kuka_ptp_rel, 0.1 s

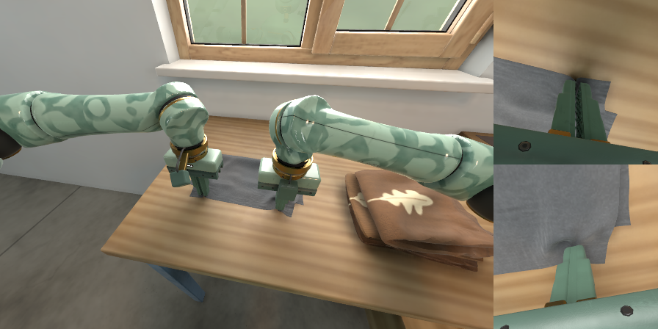R joints 109 16 -81 105 131 -122 -52, 502 -17 798, 0 0 -100, 3 -100 0, 0. L joints 120 46 -93 119 -118 109 -141, 504 178 799, -1 -1 -100, -1 100 -1, 4. Torso joints 102. Base. Head 12 43. Camera 269 17 1133, 71 15 -68, 20 -98 0

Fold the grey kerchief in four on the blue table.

R: PTP_REL {A1 0.36, A2 0.13, A3 0.08, A4 -0.11, A5 0.45, A6 -0.14, A7 -0.11}
L: PTP_REL {A1 0.34, A2 -0.26, A3 0.13, A4 -0.29, A5 0.25, A6 0.30, A7 -0.17}
L: GRIP(0.0)
